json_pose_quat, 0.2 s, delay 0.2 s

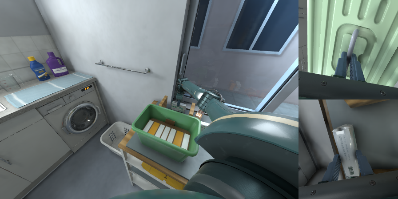R 500 -639 94, 6 -12 -99, -51 85 -14, 36. L 364 500 300, 23 9 -97, -92 -32 -24, 9. Base. Camera 101 -51 608, 66 -47 -58, -58 -82 0
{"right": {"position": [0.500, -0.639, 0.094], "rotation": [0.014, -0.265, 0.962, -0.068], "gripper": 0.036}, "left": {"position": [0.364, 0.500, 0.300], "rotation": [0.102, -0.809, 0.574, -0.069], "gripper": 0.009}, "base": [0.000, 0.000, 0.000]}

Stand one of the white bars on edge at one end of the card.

{"right": {"position": [0.500, -0.636, 0.148], "rotation": [0.013, -0.272, 0.960, -0.067], "gripper": 0.000}, "left": {"gripper": 0.000}}
